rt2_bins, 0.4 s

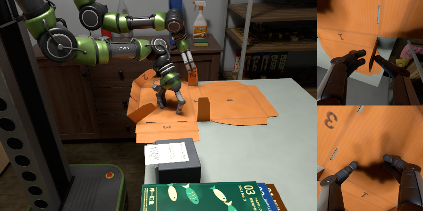R 509 -49 20, -1 0 -100, -72 69 1, 59, tips 0 -39 145, 12 38 147, -12 37 147. L 613 174 88, 32 -28 -90, 7 96 -27, 19, tips 0 19 146, 12 -17 147, -12 -18 147. Base. Camera 488 -889 526, -3 86 -51, 100 1 -4

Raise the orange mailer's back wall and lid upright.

0 128 128 128 128 128 128 113 128 128 128 128 128 128 128 129 127 128 130 128 130 127 123 228 128 126 127 128 130 128 128 131 128 128 128 128
